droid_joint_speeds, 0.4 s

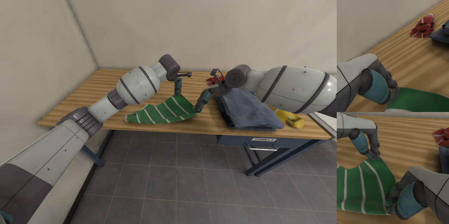R joints 113 53 -88 104 87 -60 64, 725 -124 881, -38 46 -80, 91 2 -42, 0, tips 19 48 153, 30 64 155, 6 60 154. L joints 93 24 -57 91 38 -81 47, 869 -2 882, -2 -8 -100, -99 12 1, 0, tips 22 -50 154, 32 -60 154, 6 -60 155. Torso joints 373. Base. Head 5 45. Camera 236 7 1325, 70 6 -71, 9 -100 0

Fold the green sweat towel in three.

[0.01, 0.01, 0.00, 0.02, -0.02, 0.01, 0.01, 1.00, 0.000, 0.000, 0.000, 0.000, 0.000, 0.000, 0.000, 0.000, 0.000, 0.00, 0.03, 0.00, 0.04, 0.01, 0.01, 0.02, 1.00, 0.000, 0.000, 0.000, 0.000, 0.000, 0.000, 0.000, 0.000, 0.000, -0.001, 0.000, 0.000, 0.000, 0.00, 0.00]
